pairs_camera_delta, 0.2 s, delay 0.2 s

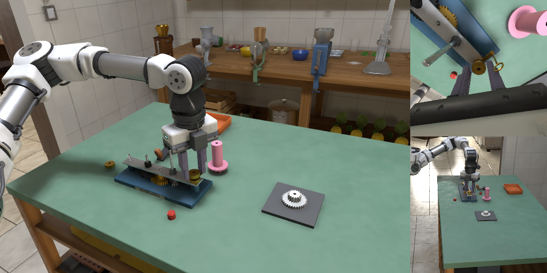R -26 77 677, 5 88 48, 86 -29 43, 32. Base. Camera 458, -6 -88 -47

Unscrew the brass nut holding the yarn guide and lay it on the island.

position x=+0 y=+0 z=+0 rotation rx=+0.2 ry=+2.0 rz=+1.0 grip=+10 | base forward=+0 left=+0 turn_left=+0.0
